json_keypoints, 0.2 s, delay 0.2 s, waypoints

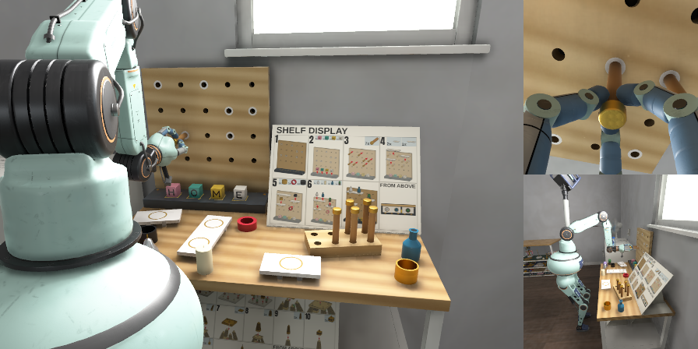R 634 120 221, 100 -6 -1, 6 95 30, 9, tips 0 -10 145, 12 8 145, -12 7 145. Base. Camera -424 -311 502, 93 15 -33, 15 -99 -2
{"arm": {"points": [514.4, 127.3, 222.2, 633.3, 106.4, 216.5, 635.1, 133.9, 225.3], "thumb": [0.0, -10.1, 145.3], "index": [11.8, 7.6, 145.2], "middle": [-11.6, 6.5, 145.4]}, "base": [0.0, 0.0, 0.000]}

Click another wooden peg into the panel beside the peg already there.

{"arm": {"points": [527.3, 127.5, 222.7, 645.9, 101.8, 215.5, 648.3, 138.8, 227.4], "thumb": [0.0, 12.7, 130.5], "index": [-19.0, -7.8, 122.3], "middle": [18.4, -10.1, 121.4]}, "base": [-0.4, 0.4, 0.000]}
